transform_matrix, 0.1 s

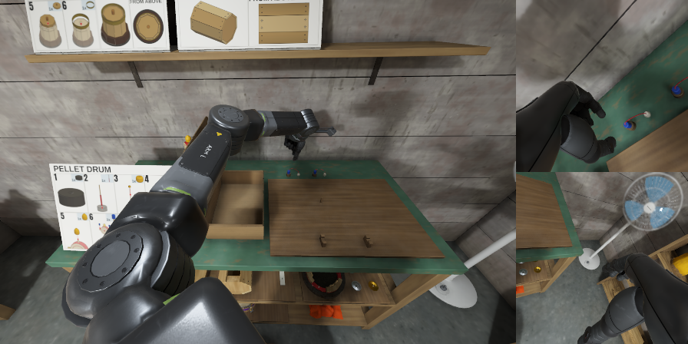R 419 -195 277, 0 0 -100, 100 0 0, 96, tips 15 -12 123, 21 106 124, 4 106 125, -13 107 122, -28 104 102. L 637 472 140, -11 7 -99, -71 -70 3, 19, tips 15 -23 124, 15 -71 126, 6 -43 74, -10 -40 66, -21 -39 60. Base. Head 48 38. Camera 62 65 602, 51 59 -63, 74 -67 -2
right matrix: 0.000 1.000 -0.002 0.419 1.000 0.000 -0.001 -0.195 -0.001 -0.002 -1.000 0.277; gripper: 0.096; thumb: 0.015 -0.012 0.123; index: 0.021 0.106 0.124; middle: 0.004 0.106 0.125; ring: -0.013 0.107 0.122; little: -0.028 0.104 0.102
left matrix: 0.695 -0.711 -0.107 0.637 -0.707 -0.703 0.072 0.472 -0.127 0.026 -0.992 0.140; gripper: 0.019; thumb: 0.015 -0.023 0.124; index: 0.015 -0.071 0.126; middle: 0.006 -0.043 0.074; ring: -0.010 -0.040 0.066; little: -0.021 -0.039 0.060
base: 0.000 0.000 0.000
head: 0.837 0.663

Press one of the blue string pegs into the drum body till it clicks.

right matrix: 0.000 1.000 -0.001 0.419 1.000 0.000 0.000 -0.195 0.000 -0.001 -1.000 0.277
left matrix: 0.698 -0.711 -0.090 0.644 -0.707 -0.703 0.079 0.493 -0.119 0.009 -0.993 0.092; thumb: 0.014 -0.023 0.125; middle: 0.006 -0.043 0.075; ring: -0.010 -0.040 0.067; little: -0.021 -0.039 0.059
head: 0.836 0.663
